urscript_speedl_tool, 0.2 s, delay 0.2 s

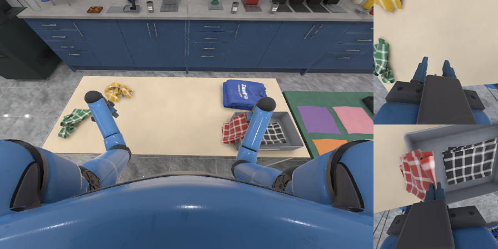R 400 686 373, 15 98 11, 99 -15 0, 7. L -491 702 454, -14 97 21, 84 23 -49, 40. Base. Head 0 62. Camera 867, 0 88 47, 100 0 0

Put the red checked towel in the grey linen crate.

speedl(in_tool([0.000, 0.107, 0.020, -0.04, -0.10, 0.02]), a=5) # right
rq_move(236) # right
speedl(in_tool([0.000, 0.000, 0.000, 0.00, 0.00, 0.00]), a=5) # left
rq_move(146) # left
set_base([0.000, 0.000, 0.00])
set_head([0.00, 0.00])
